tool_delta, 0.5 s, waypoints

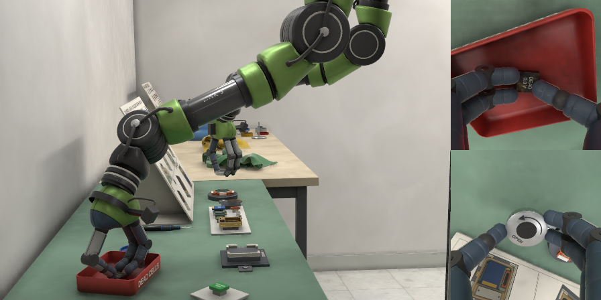R -11 295 1609, 1 100 -1, 64 -1 -77, 39, tips 0 -29 145, 12 27 146, -12 27 147. L -184 347 923, 0 100 0, -59 0 -80, 12, tips 0 15 129, 12 -14 130, -12 -14 131. Base. Camera 356, 0 15 99, 100 2 0

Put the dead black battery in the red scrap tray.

R500500500500500500486t500507499i500494499m500494499 L500500502500500500501t500501500i500499500m500499500 B500500500
